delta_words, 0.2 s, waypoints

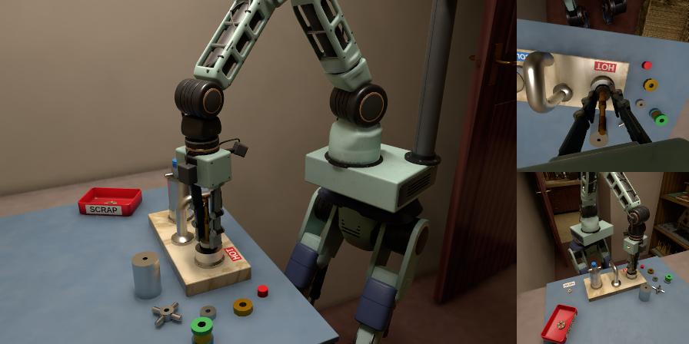R -104 472 806, 1 100 0, 74 0 -67, 29. Base. Camera 581, 0 39 92, 100 0 0

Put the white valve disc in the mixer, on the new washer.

R down 1 tipaway 0 open 13 B500500500
